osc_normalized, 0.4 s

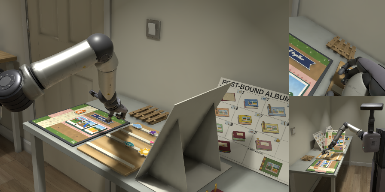R 552 -248 862, 16 32 -93, 92 -40 2, 25, tips 13 13 91, 13 65 91, 6 36 63, -8 34 55. Base. Camera -723 -888 1509, 87 35 -35, 38 -92 3

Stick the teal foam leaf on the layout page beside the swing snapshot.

[-0.350, -0.412, -0.062, -0.098, 0.016, -0.046, 0.46, -0.002, 0.010, 0.001, 0.000, 0.000, 0.000, -0.006, 0.000, -0.001, 0.000, 0.000, 0.000, 0.000, 0.000, 0.000]
